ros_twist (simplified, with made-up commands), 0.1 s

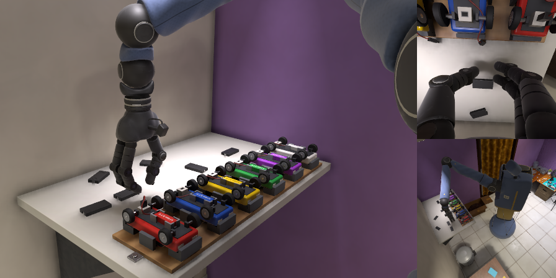R 486 -686 865, -1 0 -100, 66 75 -1, 30, tips 0 -27 177, 15 25 178, -15 26 178. Base. Camera 356 109 1231, -4 -95 -31, -100 3 3

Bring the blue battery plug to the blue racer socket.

twist: {linear: {x: 0.055, y: 0.073, z: -0.010}, angular: {x: 0.00, y: 0.00, z: 0.00}}
gripper: {position: 0.030}
thumb: {thumb_x: 0.000, thumb_y: 0.000, thumb_z: 0.000}
index: {index_x: 0.000, index_y: 0.000, index_z: 0.000}
middle: {middle_x: 0.000, middle_y: 0.000, middle_z: 0.000}
cmd_vel: {linear: {x: 0.000, y: 0.000}, angular: {z: 0.00}}
